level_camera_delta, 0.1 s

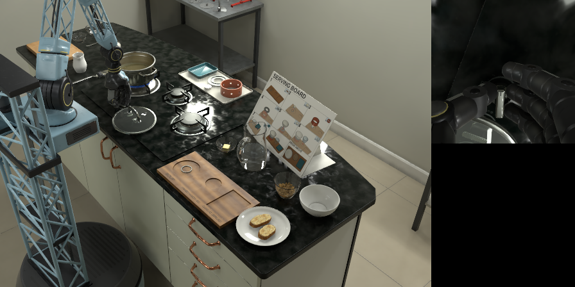R -475 1331 2120, 0 100 1, 46 -1 89, 9, tips 0 -19 175, 30 7 176, 0 14 179, -30 13 178. Base. Camera 1367, 0 60 80, 100 0 0

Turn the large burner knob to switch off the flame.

R502500503500536500491t500509496i500498499m500492497r500493497 B500500500
